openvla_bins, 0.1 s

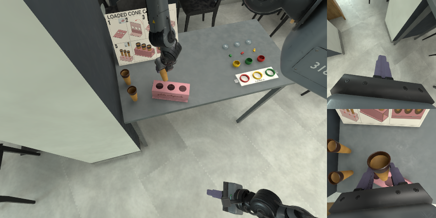R -5 -220 838, -18 7 98, 88 -44 19, 47. L 196 344 638, -55 25 79, 19 -89 41, 0. Base. Camera 833, -1 -42 -91

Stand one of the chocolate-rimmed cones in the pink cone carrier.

128 130 127 128 122 116 126 128 128 128 128 128 128 0 128 128 128
